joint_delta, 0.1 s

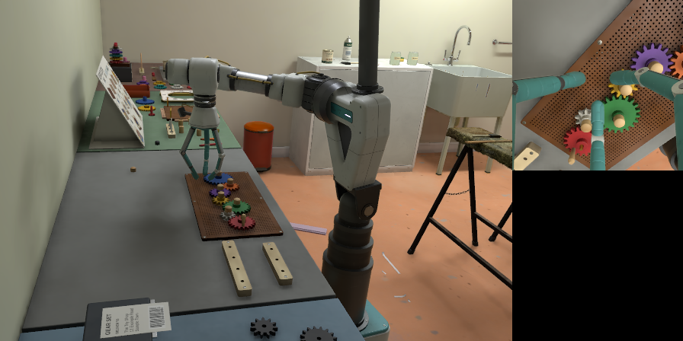R joints 101 42 -80 110 -84 101 62, 467 -102 107, -1 1 -100, -99 -12 0, 32, tips 0 -22 199, 19 11 200, -19 11 199. Torso joints 243. Base. Camera 795 1099 625, -35 -86 -37, -93 35 6

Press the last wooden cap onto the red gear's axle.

R494569506466486511395499t500500500i500500500m500500500 B500500500
